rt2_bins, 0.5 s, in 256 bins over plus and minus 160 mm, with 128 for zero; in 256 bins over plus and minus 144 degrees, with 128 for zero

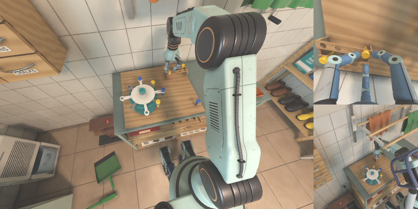R 575 -28 103, 0 1 -100, 32 95 1, 35, tips 0 -25 147, 22 12 147, -22 13 147. Base. Camera 54 194 596, 48 -12 -87, -25 -97 0

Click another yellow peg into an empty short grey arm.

0 127 127 122 128 128 128 193 128 128 128 128 128 128 128 128 128 128 128 128
